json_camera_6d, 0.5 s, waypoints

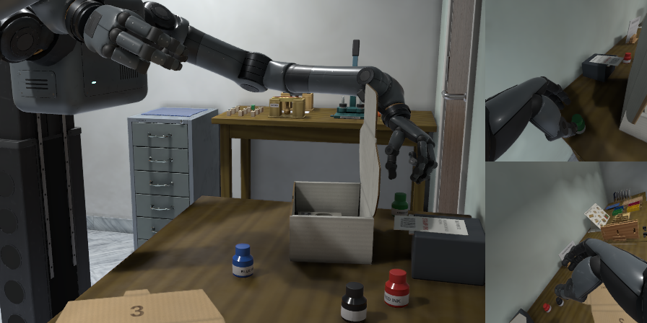R -91 -146 773, 89 43 13, 4 21 -98, 40, tips 16 18 124, 26 75 124, 6 75 124, -13 40 67. L 350 27 1229, -24 96 -13, -70 -8 71, 39, tips 17 -19 123, 26 -74 125, 6 -75 125, -13 -40 66. Base. Camera 1192, -1 -97 -22
{"right": {"position": [-0.091, -0.146, 0.773], "rotation": [0.451, -0.876, -0.170, 0.040, 0.210, -0.977], "gripper": 0.040, "thumb": [0.016, 0.018, 0.124], "index": [0.026, 0.075, 0.124], "middle": [0.006, 0.075, 0.124], "ring": [-0.013, 0.040, 0.067]}, "left": {"position": [0.350, 0.027, 1.229], "rotation": [-0.668, -0.258, -0.698, -0.704, -0.084, 0.705], "gripper": 0.039, "thumb": [0.017, -0.019, 0.123], "index": [0.026, -0.074, 0.125], "middle": [0.006, -0.075, 0.125], "ring": [-0.013, -0.040, 0.066]}, "base": [0.000, 0.000, 0.000]}

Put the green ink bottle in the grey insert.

{"right": {"position": [-0.091, -0.146, 0.773], "rotation": [0.451, -0.876, -0.170, 0.040, 0.210, -0.977], "gripper": 0.040, "thumb": [0.016, 0.018, 0.124], "index": [0.026, 0.075, 0.124], "middle": [0.006, 0.075, 0.124], "ring": [-0.013, 0.040, 0.067]}, "left": {"position": [0.342, 0.058, 1.226], "rotation": [-0.668, -0.258, -0.698, -0.705, -0.084, 0.705], "gripper": 0.032, "thumb": [0.017, -0.022, 0.123], "index": [0.026, -0.071, 0.125], "middle": [0.006, -0.071, 0.124], "ring": [-0.013, -0.040, 0.066]}, "base": [0.000, 0.000, 0.000]}
